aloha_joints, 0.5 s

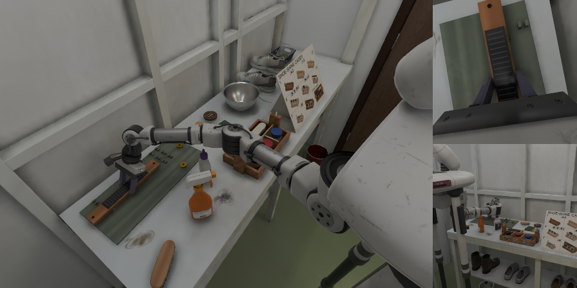R joints 11 80 -86 56 -77 73 -62, 854 299 28, -9 45 -89, 97 22 2, 47. Torso joints 683. Base. Camera 205 398 795, 53 -47 -70, -68 -73 -3
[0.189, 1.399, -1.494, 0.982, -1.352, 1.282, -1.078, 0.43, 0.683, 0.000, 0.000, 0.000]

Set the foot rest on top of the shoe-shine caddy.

[0.251, 1.479, -1.478, 1.109, -1.353, 1.282, -0.866, 0.34, 0.683, 0.000, 0.000, 0.000]
